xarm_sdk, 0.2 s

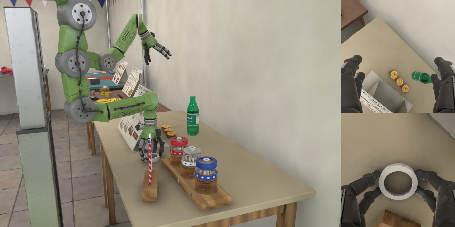R 358 -116 16, 0 0 -100, 81 58 0, 61, tips 18 -38 147, 18 39 147, -18 41 147, -18 -39 147. L 551 382 415, 51 13 -85, 63 -73 26, 126, tips 18 74 147, 18 -74 147, -18 -74 147, -18 74 147. Base. Camera 34 -1336 543, 31 92 -25, 94 -33 -1
right.set_servo_cartesian([357.8, -116.2, 15.8, 180.0, -0.2, 125.5])
right.set_gripper_position(412)
right.move_thumb(18.4, -37.9, 147.0)
right.move_index(18.4, 39.1, 147.0)
right.move_middle(-18.4, 40.6, 146.6)
right.move_ring(-18.4, -39.2, 146.8)
left.set_servo_cartesian([551.0, 382.1, 414.9, 162.7, -27.3, 48.6])
left.set_gripper_position(850)
left.move_thumb(18.4, 74.0, 146.6)
left.move_index(18.4, -74.0, 146.6)
left.move_middle(-18.4, -74.1, 146.5)
left.move_ring(-18.4, 74.0, 146.6)
base.move(0.0, 0.0, 0.0)

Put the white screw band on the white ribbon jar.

right.set_gripper_position(302)
right.move_thumb(18.4, -30.9, 145.0)
right.move_index(18.4, 27.1, 145.0)
right.move_middle(-18.4, 28.6, 144.6)
right.move_ring(-18.4, -27.2, 144.8)
left.set_servo_cartesian([550.8, 382.3, 414.9, 162.7, -27.3, 48.6])
left.move_ring(-18.4, 74.1, 146.5)
